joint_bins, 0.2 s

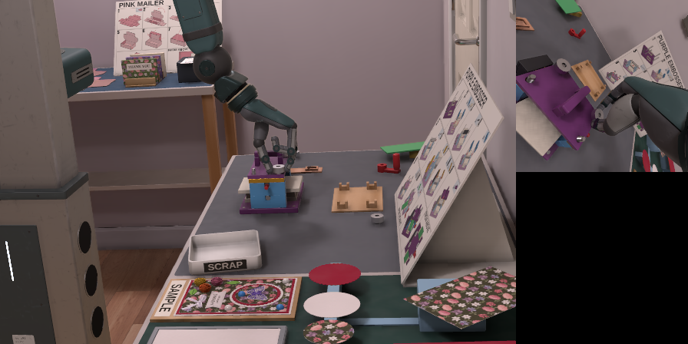R joints 93 47 121 -26 -19, 35 -499 95, -20 -4 -98, 20 -98 0, 8, tips 12 29 124, 16 62 125, 7 43 66. Torso joints 755. Base. Camera -1553 -800 591, 93 20 -30, 19 -98 -8

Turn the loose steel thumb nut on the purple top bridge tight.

131 127 127 135 169 0 129 132 126 129 125 126 128 129 127 128 128 128 128
